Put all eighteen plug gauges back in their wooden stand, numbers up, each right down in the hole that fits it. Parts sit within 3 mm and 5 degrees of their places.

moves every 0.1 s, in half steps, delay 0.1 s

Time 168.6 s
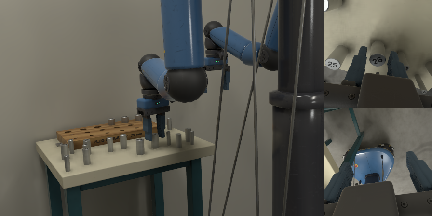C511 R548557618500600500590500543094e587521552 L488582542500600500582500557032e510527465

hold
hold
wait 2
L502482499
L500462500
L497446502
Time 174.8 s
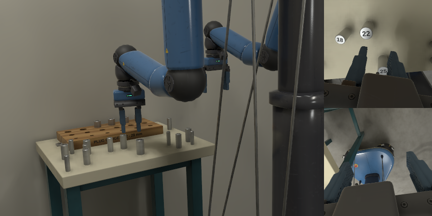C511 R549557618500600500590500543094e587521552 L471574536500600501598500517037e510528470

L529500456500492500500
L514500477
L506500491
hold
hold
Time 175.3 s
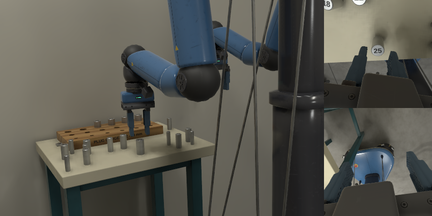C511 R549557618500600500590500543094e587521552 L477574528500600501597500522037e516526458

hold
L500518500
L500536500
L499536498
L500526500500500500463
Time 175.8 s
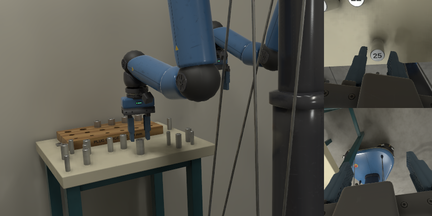C511 R549557618500600500590500543094e587521552 L477579528500600500598500522037e516526458

L502516499
L500506500
hold
hold
hold
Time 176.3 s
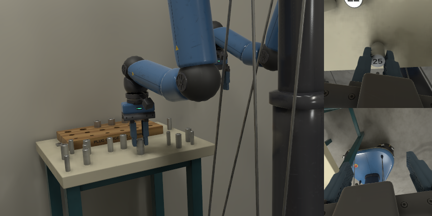C511 R549557618500600500590500543094e587521552 L477582528500600500597500522024e517526458

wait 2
L500482500
L500460500
L498440504
L490432511
L471446530
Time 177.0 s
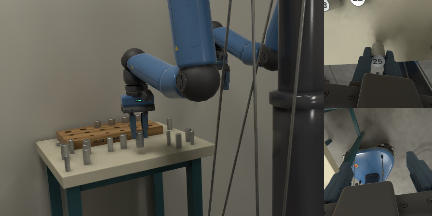C511 R548557618500600500590500543094e587521552 L477575528500600501597500522024e516526459

L454470550
L438488567
L429496575
L427498579
L427496579
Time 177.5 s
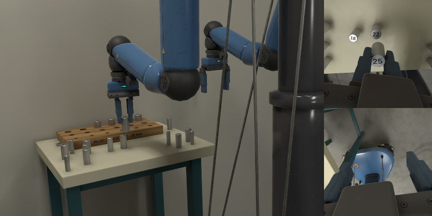C511 R549557618500600500590500543094e587521552 L463567542501600500598499522024e506528477

L427496579
L427498579
L427498579
L427498579
L427502579
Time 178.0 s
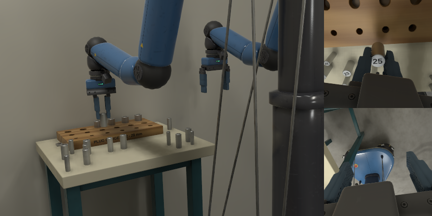C511 R549557618500600500590500543094e587521552 L443567564501600500597499522024e489522500

L425506577
L433514570
L444518561501500502500
L463516542
L480510522
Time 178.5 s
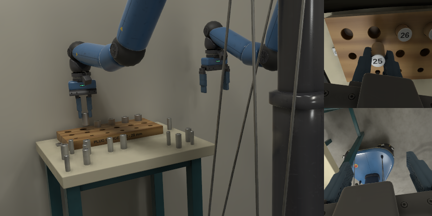C511 R548557618500600500590500543094e587521552 L424570584501600500597499522024e472507521

L494506506
L500500500
hold
hold
L500508500
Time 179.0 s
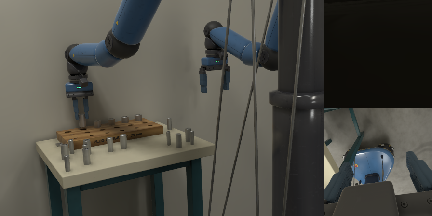C511 R549557618500600500590500543094e587521552 L421572587500600500597500522024e470503524

L501520502
L501528502
L500530500
L502526499
L500516500500500500512
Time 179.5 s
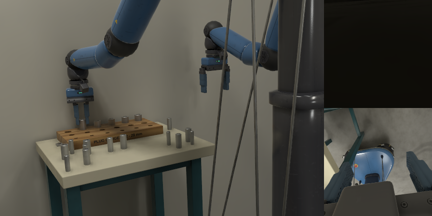C511 R548557618500600500590500543094e587521552 L421578587500600500598500522024e469502525

L500508500
L500504500
hold
hold
hold
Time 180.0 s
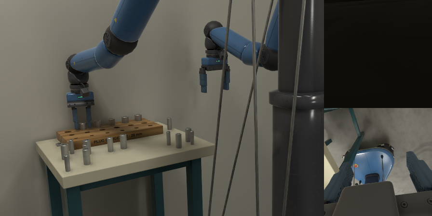C511 R549557618500600500590500543094e587521552 L421581587500600500598500522036e468501526

hold
hold
L502484499
L501470497
L500462486
L500464467
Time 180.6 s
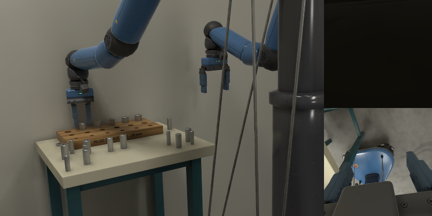C511 R549557618500600500590500543094e587521552 L421576587500600500598500522036e469502525

L499476437
L496492411
L498500395
L497500389
L497500389
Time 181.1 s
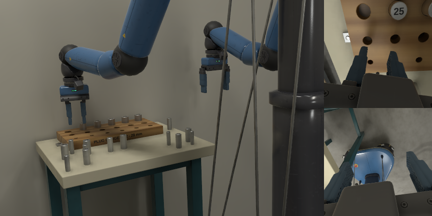C511 R548557618500600500590500543094e587521552 L421572566500600500598500522036e475514509

L497502389
L498502388
L498504391
L499506400
L499508411
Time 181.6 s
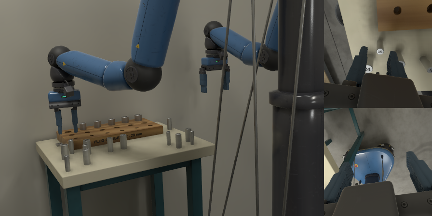C511 R549557618500600500590500543094e587521552 L420572536500600501598500522036e484523491

L499510442
L498508471
L498502489
hold
hold
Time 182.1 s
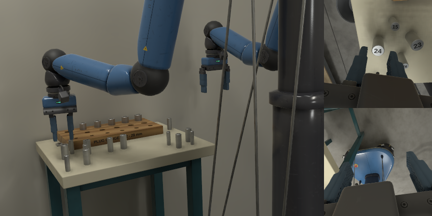C511 R549557618500600500590500543094e587521552 L420574524500600500598500522036e489525485

hold
L502518499
L502536499
L502536499
L500526500500498500464
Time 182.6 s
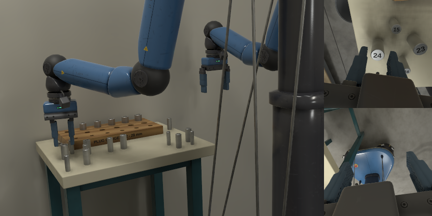C511 R549557618500600500590500543094e587521552 L420579524500600500598500522036e489525485

L500516500
L500506500
hold
L502500499
hold
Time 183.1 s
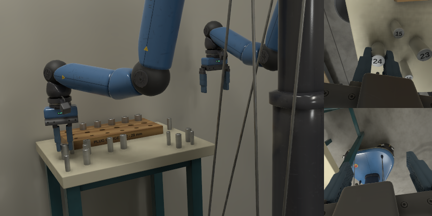C511 R548557618500600500590500543094e587521552 L420582524500600500597500523023e489525485

hold
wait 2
L500482500
L500462500
L499440506
L497430514
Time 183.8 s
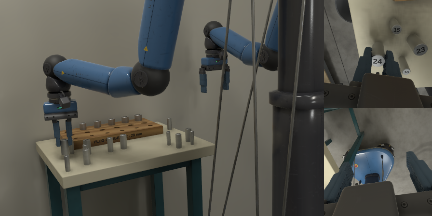C511 R548557618500600500590500543094e587521552 L420577525500600500597500523023e489525485

L492446540
L487470567500498500500
L482486589500494500500
L478494601500494500500
L478498605500494500500
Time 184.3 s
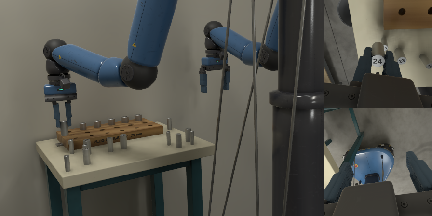C511 R549557618500600500590500543094e587521552 L417567541500600500597500526023e481522493

L480498607501494502500
L481502606503496501500
L480506604503496501500
L481514594501494502500
L483518582
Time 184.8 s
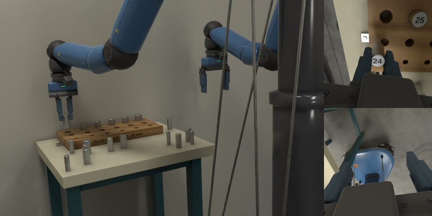C511 R548557618500600500590500543094e587521552 L411568570500600499595500530023e469510512

L487516555503498501500
L495510529503498501500
L498506508
hold
hold
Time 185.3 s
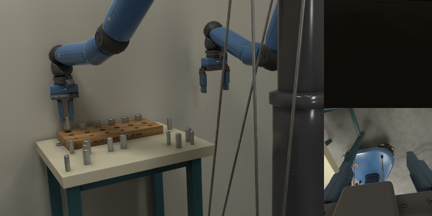C511 R548557618500600500590500543094e587521552 L409572581500600500595500532023e463500523

hold
L500508500
L500520500
L500528500
L500530500
